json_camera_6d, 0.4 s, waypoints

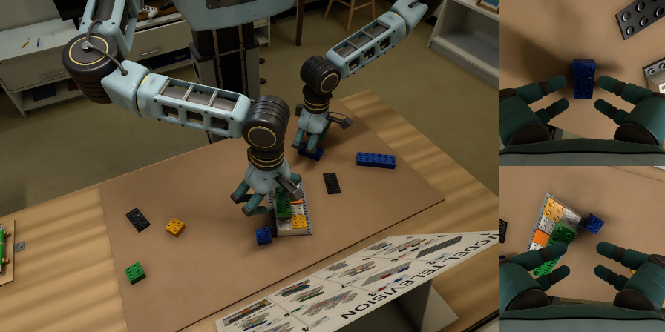R 38 76 693, 5 65 76, -80 48 -36, 33, tips 19 -25 109, 19 25 109, -19 25 109, -19 -25 109. L 165 -55 893, 5 65 75, -50 67 -55, 36, tips 19 26 111, 19 -26 110, -19 -26 110, -19 26 110. Base. Camera 682, -5 -66 -75
{"right": {"position": [0.038, 0.076, 0.693], "rotation": [0.597, 0.589, -0.544, -0.801, 0.476, -0.363], "gripper": 0.033, "thumb": [0.019, -0.025, 0.109], "index": [0.019, 0.025, 0.109], "middle": [-0.019, 0.025, 0.109], "ring": [-0.019, -0.025, 0.109]}, "left": {"position": [0.165, -0.055, 0.893], "rotation": [0.864, 0.352, -0.359, -0.501, 0.669, -0.549], "gripper": 0.036, "thumb": [0.019, 0.026, 0.111], "index": [0.019, -0.026, 0.110], "middle": [-0.019, -0.026, 0.110], "ring": [-0.019, 0.026, 0.110]}, "base": [0.000, 0.000, 0.000]}

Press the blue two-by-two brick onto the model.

{"right": {"position": [0.017, 0.113, 0.697], "rotation": [0.992, 0.055, -0.118, -0.118, 0.754, -0.646], "gripper": 0.033, "thumb": [0.019, -0.025, 0.109], "index": [0.019, 0.024, 0.109], "middle": [-0.019, 0.024, 0.109], "ring": [-0.019, -0.025, 0.109]}, "left": {"position": [0.165, -0.055, 0.893], "rotation": [0.861, 0.356, -0.364, -0.507, 0.667, -0.546], "gripper": 0.036, "thumb": [0.019, 0.026, 0.111], "index": [0.019, -0.026, 0.110], "middle": [-0.019, -0.026, 0.110], "ring": [-0.019, 0.026, 0.110]}, "base": [0.000, 0.000, 0.000]}
